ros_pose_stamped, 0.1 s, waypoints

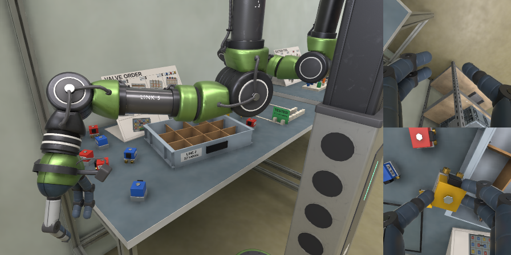R 441 -273 159, -1 -5 -100, -23 97 -5, 33, tips 0 -25 145, 12 26 146, -12 25 147. L 173 567 151, 0 0 -100, -64 76 0, 40, tips 0 29 145, 12 -28 146, -12 -28 146. Base. Camera -243 657 512, 66 -63 -41, -69 -72 1
right_pose: {position: {x: 0.4407, y: -0.2727, z: 0.1586}, orientation: {x: 0.117, y: -0.993, z: 0.025, w: 0.010}}
right_gripper: {position: 0.0333}
right_thumb: {thumb_x: 0.0000, thumb_y: -0.0251, thumb_z: 0.1448}
right_index: {index_x: 0.0115, index_y: 0.0260, index_z: 0.1464}
right_middle: {middle_x: -0.0115, middle_y: 0.0247, middle_z: 0.1467}
left_pose: {position: {x: 0.1728, y: 0.5674, z: 0.1512}, orientation: {x: -0.343, y: 0.939, z: 0.001, w: 0.001}}
left_gripper: {position: 0.0396}
left_thumb: {thumb_x: 0.0000, thumb_y: 0.0288, thumb_z: 0.1451}
left_index: {index_x: 0.0115, index_y: -0.0280, index_z: 0.1465}
left_middle: {middle_x: -0.0115, middle_y: -0.0280, middle_z: 0.1465}
base: {forward: 0.0000, left: 0.0000, turn_left: 0.000}

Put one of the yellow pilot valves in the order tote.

right_pose: {position: {x: 0.4412, y: -0.2724, z: 0.1587}, orientation: {x: 0.118, y: -0.993, z: 0.024, w: 0.011}}
right_gripper: {position: 0.0185}
right_thumb: {thumb_x: 0.0000, thumb_y: -0.0102, thumb_z: 0.1401}
right_index: {index_x: 0.0115, index_y: 0.0147, index_z: 0.1434}
right_middle: {middle_x: -0.0115, middle_y: 0.0107, middle_z: 0.1427}
left_pose: {position: {x: 0.1733, y: 0.5674, z: 0.1507}, orientation: {x: -0.343, y: 0.939, z: 0.001, w: 0.001}}
left_gripper: {position: 0.0398}
left_index: {index_x: 0.0115, index_y: -0.0283, index_z: 0.1465}
left_middle: {middle_x: -0.0115, middle_y: -0.0283, middle_z: 0.1465}
base: {forward: 0.0193, left: 0.0185, turn_left: -0.002}
